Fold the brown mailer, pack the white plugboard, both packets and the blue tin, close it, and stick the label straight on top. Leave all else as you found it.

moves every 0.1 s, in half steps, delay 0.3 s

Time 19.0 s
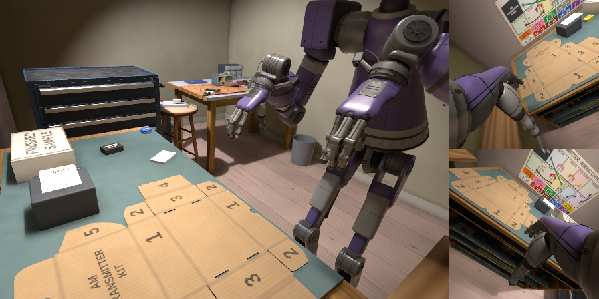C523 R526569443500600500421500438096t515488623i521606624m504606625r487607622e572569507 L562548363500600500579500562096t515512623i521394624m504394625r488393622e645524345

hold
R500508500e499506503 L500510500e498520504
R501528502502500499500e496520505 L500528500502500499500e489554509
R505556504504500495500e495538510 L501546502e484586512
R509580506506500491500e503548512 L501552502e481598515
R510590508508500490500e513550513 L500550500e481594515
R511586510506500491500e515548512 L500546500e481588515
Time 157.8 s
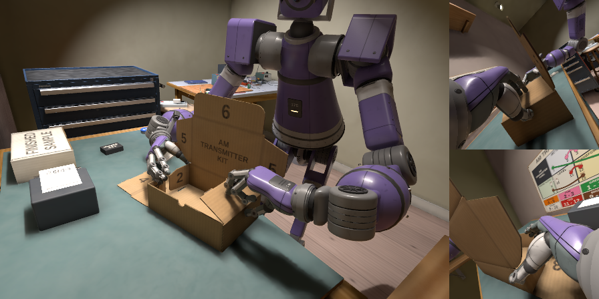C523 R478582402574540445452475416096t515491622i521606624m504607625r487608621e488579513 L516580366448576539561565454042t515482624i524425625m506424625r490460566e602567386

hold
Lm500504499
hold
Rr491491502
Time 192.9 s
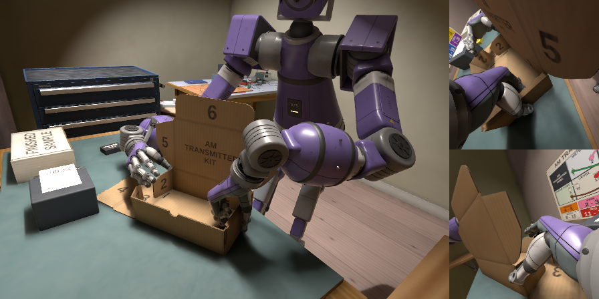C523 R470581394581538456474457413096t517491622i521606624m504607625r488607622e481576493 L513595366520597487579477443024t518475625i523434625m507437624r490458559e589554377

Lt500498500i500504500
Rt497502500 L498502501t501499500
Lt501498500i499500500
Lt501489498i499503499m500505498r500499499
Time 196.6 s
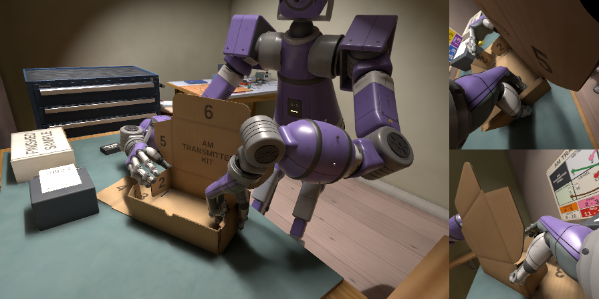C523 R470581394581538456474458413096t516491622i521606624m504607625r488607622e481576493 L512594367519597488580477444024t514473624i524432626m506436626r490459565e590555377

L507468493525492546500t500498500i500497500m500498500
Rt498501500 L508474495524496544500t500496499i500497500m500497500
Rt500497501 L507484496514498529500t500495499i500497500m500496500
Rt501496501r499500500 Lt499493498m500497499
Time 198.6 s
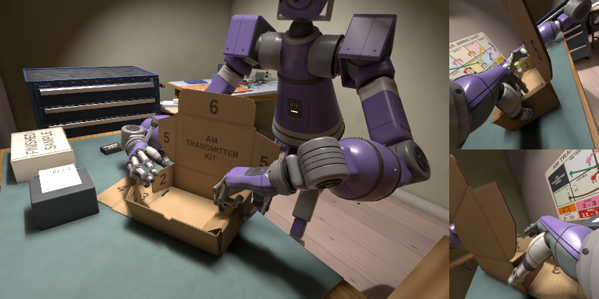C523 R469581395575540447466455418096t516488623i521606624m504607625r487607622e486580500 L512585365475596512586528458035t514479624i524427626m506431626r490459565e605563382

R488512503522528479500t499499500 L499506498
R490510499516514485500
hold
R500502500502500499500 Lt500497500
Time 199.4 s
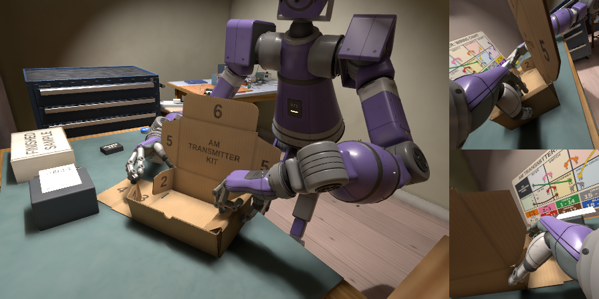C523 R465583398553543427434467433096t515488623i521606624m504607625r487607622e490580514 L512587366475596512586528458034t515478624i524427626m507431625r490459565e605563383

R502498477506476510500
R503500475506466510500
R505500478504466507500
R505498485502478503500
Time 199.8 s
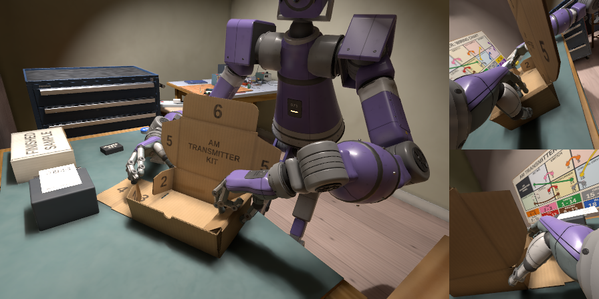C523 R465583397556545431438467429096t515486622i521606624m504607625r487607622e487579511 L512587366475596512586528458034t514478624i524427626m506431626r490459565e605563383

Rt498505501
Rt498506502 Lt501497499m500502499
hold
Rt498506502
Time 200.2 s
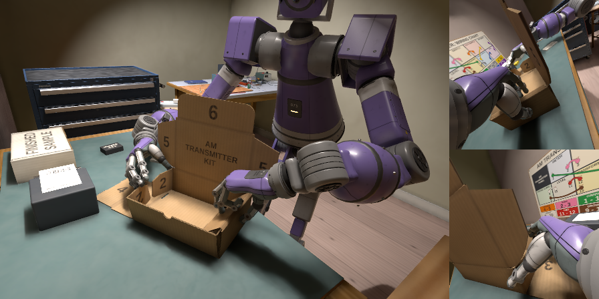C523 R467583393566550444454467417096t516484622i521606624m504607625r487607622e481577504 L512587366475596512586528458034t514478624i524427626m506431626r490459565e605563383

Rt499507502 Lt501498500m501502500
Rt499507502
hold
Lt501497500
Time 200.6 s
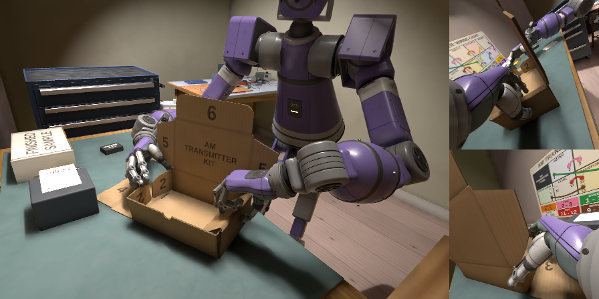C523 R467583393566550444454467417096t515486622i521606624m504607625r487607621e481577504 L512587366475596512586528458034t514478624i524427626m506431625r490459565e605563383

Rt499506501
R499500498501500502500
R498500494502502506500
R497500492503502505500 Lm499501500
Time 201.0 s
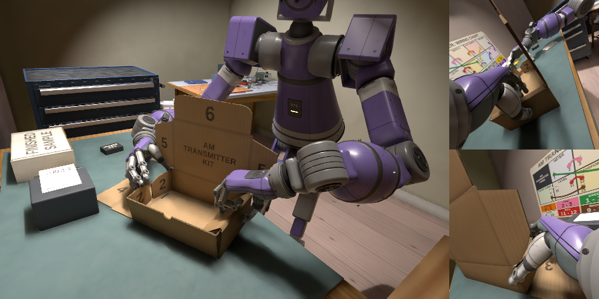C523 R467583393566550444454467417096t515488623i521606624m504607625r487607621e481577504 L512586366475596512586528458034t514479624i524427626m507432626r490459565e605563383

R497502492509502499500
R497506495513500494500t498507501
R497508495515500493500
R497512495515500493500t498506501 Lt502497500
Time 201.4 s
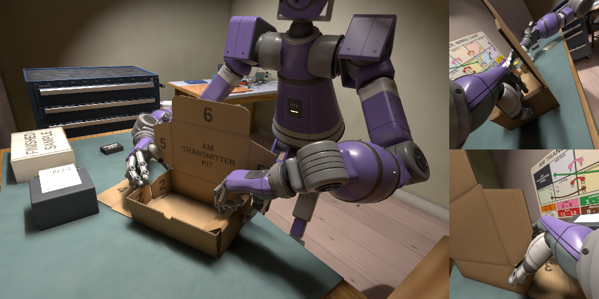C523 R466583393564552444455468417096t516488623i521606624m504607625r487607621e480576504 L512586366475596512586528458034t514478624i524427626m506431626r490459565e605563383

Rt498503500m497499501r501498500 Lm500500499
Rm496498501 Lt502498499
Rm496498501r501497501
Lm501501500
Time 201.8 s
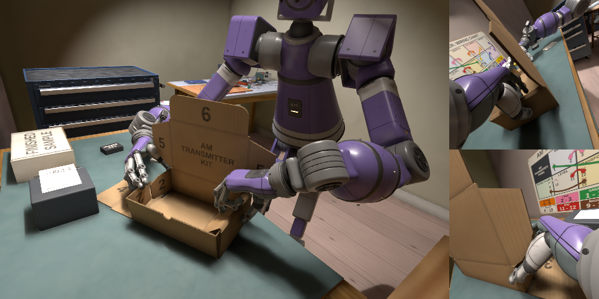C523 R466583392567554449454476415096t516490623i521606624m508607625r487609621e478574503 L512586366475596512586528458034t514478624i524427626m506431626r490459565e605563383

Rt497504501m493498501r501497502
Rr501496502 Lt501498500
Rm492498500
Rm493499500r502497501
Rt498505501m493499500 Lt500498500
Rm492499500
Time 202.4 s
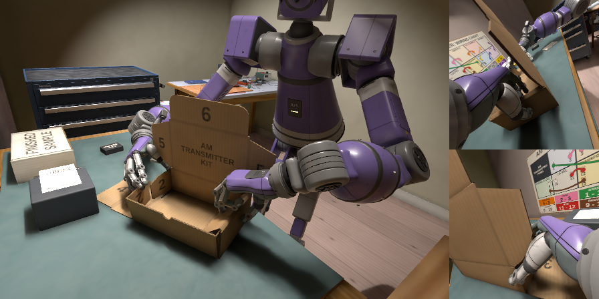C523 R466583392566554448453476415096t515488622i521606624m508606626r487607622e478574503 L512586366475596512586528458034t515478624i524427626m506431625r490459565e605563383

Rr503496500
Rm491499500
Rm491500500 Lm499501500
Rm490500500
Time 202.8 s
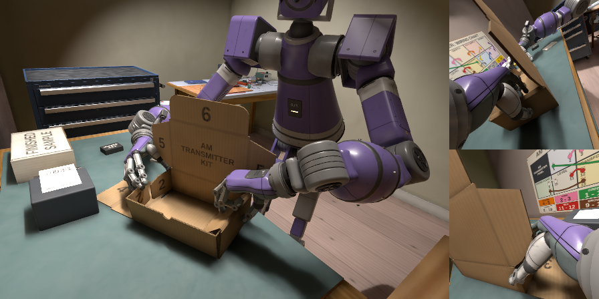C523 R466583392566554448453476415096t515489623i521606624m507606625r486607622e478574503 L512586366475596512586528458034t514478624i524427626m507431625r490459565e605563383

hold
Rm489501499r504496501
Rr505496502 Lm500501501
hold
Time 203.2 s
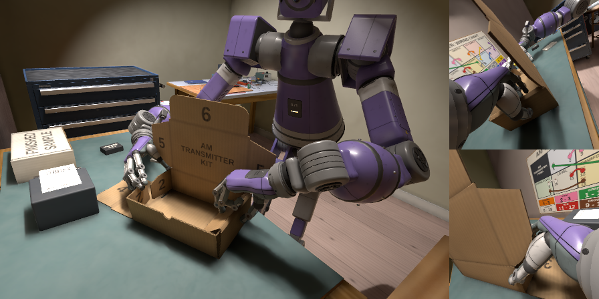C523 R466583392566554448453476415096t515489623i521606624m506605625r486607621e478574503 L512586366475596512586528458034t514479624i524427626m506431625r490459565e605563383

Rm489501500r506496502
hold
Rm488500500r507495501 Lt500497501
Rm488500500 Lm501500499
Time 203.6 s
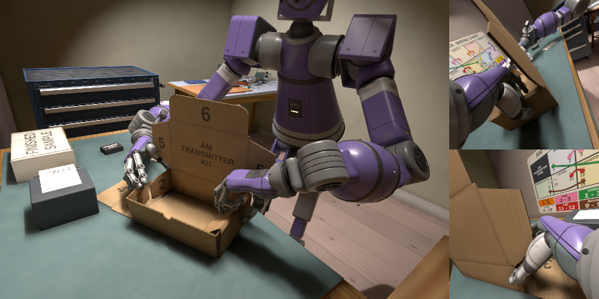C523 R466583392566554448453476415096t515489623i521606624m506606625r485608622e478574503 L512586366475596512586528458034t514479624i524427626m506431626r490459565e605563383

hold
Rm487500499r508495501
Rm487500499r508494501 Lt501498499
Rr509494501
hold
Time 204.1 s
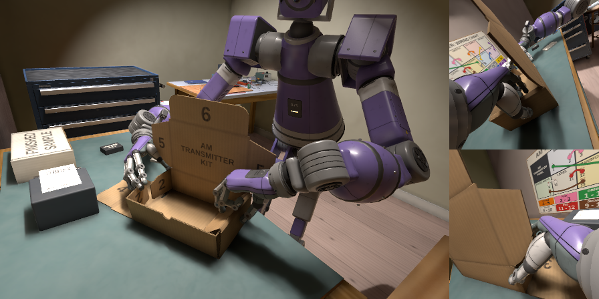C523 R466583392566555448453476415096t515489623i521606624m505606625r485608622e478574503 L512586366475596512586528458034t514478625i524427626m507431626r490459565e605563383

Rm486500499
Rr510494501
Rr510493501 Lm499500500
Lt501498499
Rm486501499r511493501
Rt497504500
Rm485501499
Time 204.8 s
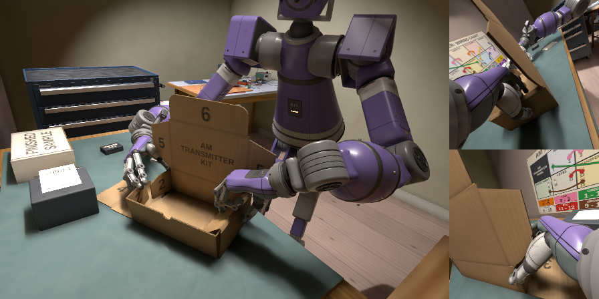C523 R466583392566555448453476415096t515489623i521606624m505606625r486608621e478574503 L512586366475596512586528458034t514478624i524427626m506431626r490459565e605563383

Rr511492501 Lm500501500
Rt497504501
hold
Rr512491501
Rm484502499
